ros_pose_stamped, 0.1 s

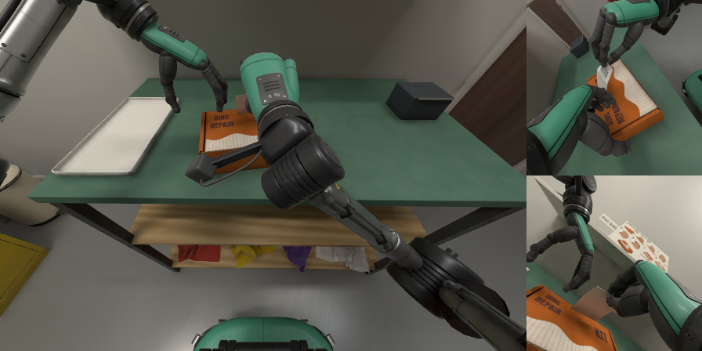R 547 17 993, 84 10 -54, 51 18 84, 0, tips 16 41 123, 21 51 125, 5 52 125, -12 46 120, -27 49 110. L 572 140 952, -9 2 -100, -14 99 3, 74, tips 15 -2 124, 21 -91 125, 4 -92 125, -13 -92 122, -27 -91 108. Base. Head 0 33. Camera 219 0 1146, 64 0 -77, 0 -100 0
right_pose: {position: {x: 0.5468, y: 0.0167, z: 0.9930}, orientation: {x: 0.541, y: 0.689, z: 0.341, w: 0.339}}
right_gripper: {position: 0.0000}
right_thumb: {thumb_x: 0.0156, thumb_y: 0.0410, thumb_z: 0.1233}
right_index: {index_x: 0.0213, index_y: 0.0513, index_z: 0.1249}
right_middle: {middle_x: 0.0046, middle_y: 0.0521, middle_z: 0.1246}
right_ring: {ring_x: -0.0117, ring_y: 0.0462, ring_z: 0.1203}
right_little: {little_x: -0.0271, little_y: 0.0494, little_z: 0.1095}
left_pose: {position: {x: 0.5721, y: 0.1396, z: 0.9525}, orientation: {x: 0.072, y: -0.996, z: -0.012, w: 0.042}}
left_gripper: {position: 0.0743}
left_thumb: {thumb_x: 0.0153, thumb_y: -0.0023, thumb_z: 0.1242}
left_index: {index_x: 0.0211, index_y: -0.0914, index_z: 0.1251}
left_middle: {middle_x: 0.0041, middle_y: -0.0919, middle_z: 0.1252}
left_ring: {ring_x: -0.0127, ring_y: -0.0920, ring_z: 0.1217}
left_little: {little_x: -0.0269, little_y: -0.0910, little_z: 0.1085}
base: {forward: 0.0000, left: 0.0000, turn_left: 0.000}
head: {pan: 0.000, tilt: 0.574}

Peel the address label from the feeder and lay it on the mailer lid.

right_pose: {position: {x: 0.5440, y: 0.0168, z: 0.9958}, orientation: {x: 0.540, y: 0.689, z: 0.343, w: 0.340}}
right_thumb: {thumb_x: 0.0164, thumb_y: 0.0533, thumb_z: 0.1187}
right_index: {index_x: 0.0202, index_y: 0.0418, index_z: 0.1210}
right_middle: {middle_x: 0.0044, middle_y: 0.0486, middle_z: 0.1229}
right_ring: {ring_x: -0.0119, ring_y: 0.0455, ring_z: 0.1203}
right_little: {little_x: -0.0270, little_y: 0.0494, little_z: 0.1095}
left_pose: {position: {x: 0.5694, y: 0.1395, z: 0.9553}, orientation: {x: 0.071, y: -0.997, z: -0.012, w: 0.041}}
left_gripper: {position: 0.0744}
left_thumb: {thumb_x: 0.0154, thumb_y: -0.0022, thumb_z: 0.1242}
left_index: {index_x: 0.0211, index_y: -0.0914, index_z: 0.1250}
left_middle: {middle_x: 0.0040, middle_y: -0.0916, middle_z: 0.1252}
left_ring: {ring_x: -0.0126, ring_y: -0.0922, ring_z: 0.1217}
left_little: {little_x: -0.0275, little_y: -0.0938, little_z: 0.1074}
base: {forward: 0.0012, left: 0.0000, turn_left: 0.000}
